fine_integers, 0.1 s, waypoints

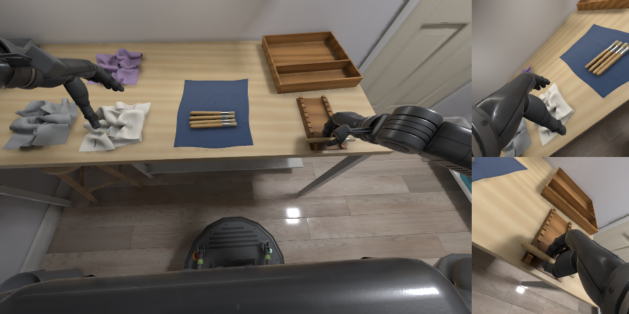R 418 -320 29, 1 0 -100, 100 0 1, 13, tips 15 32 125, 21 61 126, 4 60 126, -13 61 121, -28 62 110. L 453 286 173, 0 0 -100, -99 17 0, 96, tips 15 12 123, 21 -106 124, 4 -106 125, -13 -107 122, -28 -104 102. Base. Head -3 54. Camera 148 -4 475, 44 -3 -90, -5 -100 1
41765,-32039,2898,22215,22154,86,1311,1530,3241,12467,2072,6070,12555,435,6034,12599,-1253,6107,12147,-2804,6194,10958,45309,28644,17344,20211,-24048,35,9600,1507,1198,12309,2108,-10569,12422,399,-10624,12529,-1253,-10687,12156,-2815,-10440,10220,0,0,0,-549,9375

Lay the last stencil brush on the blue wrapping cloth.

41725,-32038,3228,22159,22294,-22,0,1527,3828,12297,2075,5789,12473,435,5934,12499,-1255,5378,12153,-2704,5594,10958,45341,28680,17317,20294,-23967,7,9600,1507,1198,12309,2108,-10569,12422,399,-10624,12528,-1253,-10687,12156,-2815,-10440,10220,-76,-92,6,-549,9375
